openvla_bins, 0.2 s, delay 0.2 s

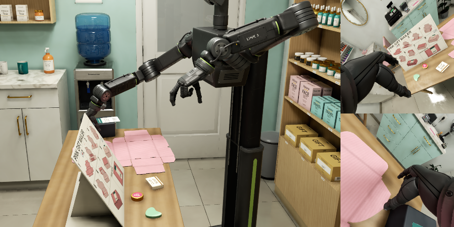R -398 87 1923, 14 92 35, -96 21 -16, 52, tips 13 -6 104, 13 82 106, 5 37 63, -8 33 56, -18 33 50. L 54 -41 1283, -2 94 34, 97 -6 23, 79, tips 13 7 104, 20 -83 106, 5 -86 105, -9 -34 56, -18 -33 50. Base. Camera 768, 1 -95 -32

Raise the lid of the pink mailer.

128 129 128 128 128 128 84 128 134 125 128 121 127 128 128 128 128 128 128 128 128 128 121 140 161 133 147 140 129 128 122 128 128 135 128 128 134 128 128 128 128 128 128 128 128 128 128
